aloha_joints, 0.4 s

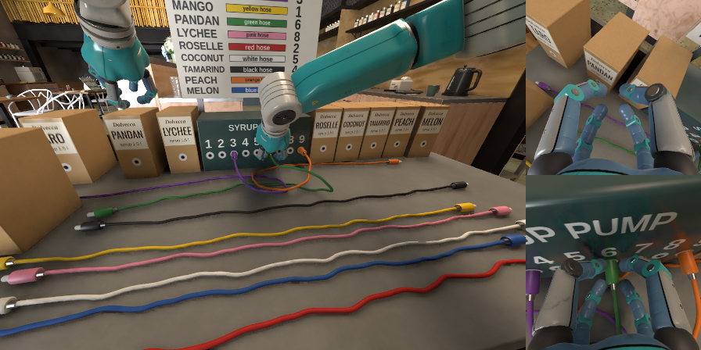R joints 78 43 -92 88 -144 66 55, 632 -229 63, 69 -22 -69, -68 -52 -51, 26, tips 0 -19 123, 19 0 123, 0 21 124, -21 0 124. L joints 105 29 -97 83 -122 72 68, 629 75 219, 73 17 -66, 67 -38 64, 25, tips 0 19 123, 19 0 123, 0 -19 123, -20 0 124. Torso joints 447. Base. Head -20 27. Camera 163 -32 248, 83 -31 -46, -35 -94 0
[1.831, 0.506, -1.696, 1.446, -2.121, 1.260, 1.184, 0.20, 0.000, 0.019, 0.123, 0.019, 0.000, 0.123, 0.000, -0.019, 0.123, -0.020, 0.000, 0.124, 1.364, 0.751, -1.600, 1.535, -2.509, 1.160, 0.962, 0.21, 0.000, -0.019, 0.123, 0.019, 0.000, 0.123, 0.000, 0.021, 0.124, -0.021, 0.000, 0.124, 0.447, 0.000, 0.000, 0.000, -0.356, 0.478]

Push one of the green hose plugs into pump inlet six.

[1.831, 0.506, -1.696, 1.447, -2.121, 1.261, 1.184, 0.20, 0.000, 0.019, 0.123, 0.019, 0.000, 0.123, 0.000, -0.020, 0.124, -0.019, 0.000, 0.124, 1.380, 0.813, -1.587, 1.727, -2.517, 1.278, 1.026, 0.20, 0.000, -0.019, 0.123, 0.020, 0.000, 0.124, 0.000, 0.020, 0.124, -0.019, 0.000, 0.123, 0.447, 0.000, 0.000, 0.000, -0.355, 0.478]
